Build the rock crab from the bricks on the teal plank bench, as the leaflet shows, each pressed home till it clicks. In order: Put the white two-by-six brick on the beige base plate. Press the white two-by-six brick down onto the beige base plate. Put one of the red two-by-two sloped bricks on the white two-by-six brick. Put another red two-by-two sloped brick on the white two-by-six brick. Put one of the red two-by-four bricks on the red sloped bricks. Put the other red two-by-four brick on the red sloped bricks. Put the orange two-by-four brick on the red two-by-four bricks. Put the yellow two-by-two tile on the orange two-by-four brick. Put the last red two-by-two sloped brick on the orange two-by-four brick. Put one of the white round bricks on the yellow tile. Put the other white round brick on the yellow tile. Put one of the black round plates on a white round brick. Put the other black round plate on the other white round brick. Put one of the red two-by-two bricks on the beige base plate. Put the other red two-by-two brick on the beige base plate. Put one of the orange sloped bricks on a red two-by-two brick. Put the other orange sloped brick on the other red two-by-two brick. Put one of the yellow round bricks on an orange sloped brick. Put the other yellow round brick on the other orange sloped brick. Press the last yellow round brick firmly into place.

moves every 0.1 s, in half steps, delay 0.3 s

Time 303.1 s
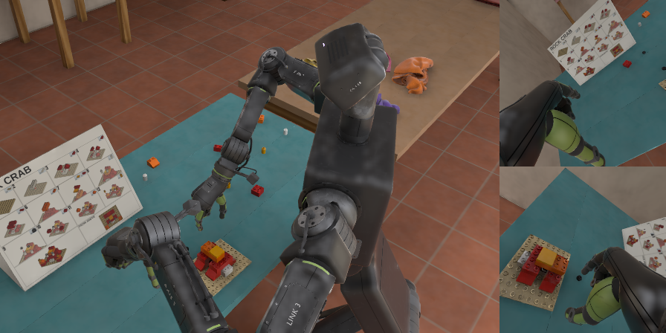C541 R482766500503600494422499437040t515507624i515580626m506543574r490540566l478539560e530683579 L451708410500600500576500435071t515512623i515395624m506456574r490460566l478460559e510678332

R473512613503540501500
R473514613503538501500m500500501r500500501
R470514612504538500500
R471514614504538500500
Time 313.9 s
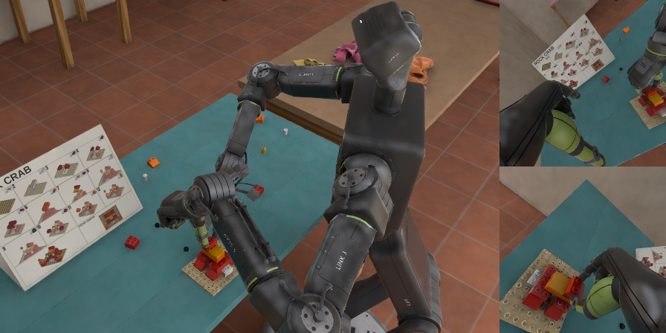C541 R483767481502600501435502424016t516525624i516566626m506545563r490543556l478542551e520689567 L473708437500600500576500435071t515512623i515395624m506456574r490460566l478460559e532677360

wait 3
R499498503499498503500
R499500503
R499502503499498503500
R501502502
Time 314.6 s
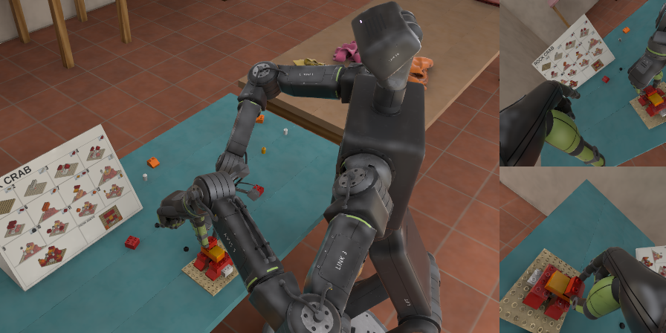C541 R483767481501600501435501424016t516525624i516566626m506545563r490543556l478542551e520689567 L473708437500600500576500435071t515512623i515395624m506456574r490460566l478460559e532677360

R503504501
R504506500
R504506500
R503504501
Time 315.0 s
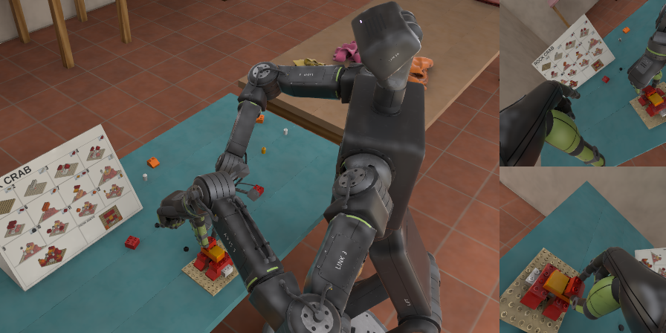C541 R482768481500600500436500423016t516525624i516566626m506545563r490543556l478542551e521690567 L473708437500600500576500435071t515512623i515395624m506456574r490460566l478460559e532677360

R503502501
hold
hold
hold
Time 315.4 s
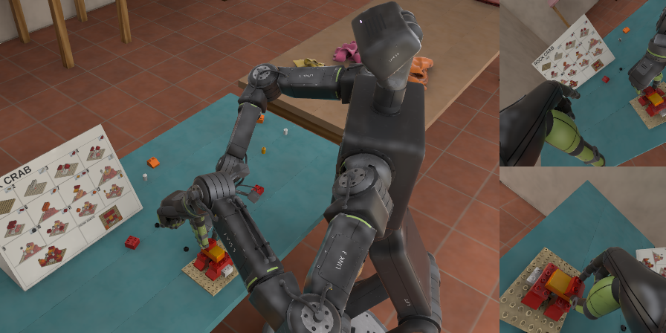C541 R482769481500600500436500423016t517525624i516566625m506545563r490543556l478542551e521691567 L474708437500600500576500435071t515512623i515395624m506456574r490460566l478460559e532677360

R503502501t500519495i502481494
R504510503t500521494i502480493
R504516503t501521494
R503518505
R503516505
hold
